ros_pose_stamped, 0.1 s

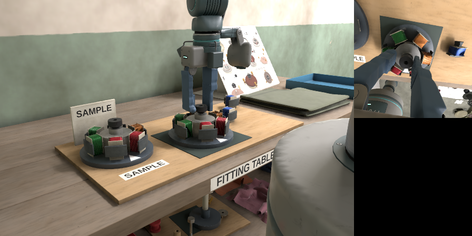R 511 -164 89, 0 0 -100, -11 -99 0, 39. Camera -17 344 292, 75 -59 -31, -62 -78 -1
pose: {position: {x: 0.5113, y: -0.1635, z: 0.0894}, orientation: {x: -0.998, y: 0.056, z: 0.001, w: 0.000}}
gripper: {position: 0.0392}

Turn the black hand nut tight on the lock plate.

pose: {position: {x: 0.5137, y: -0.1659, z: 0.0896}, orientation: {x: -1.000, y: 0.003, z: 0.002, w: 0.001}}
gripper: {position: 0.0397}
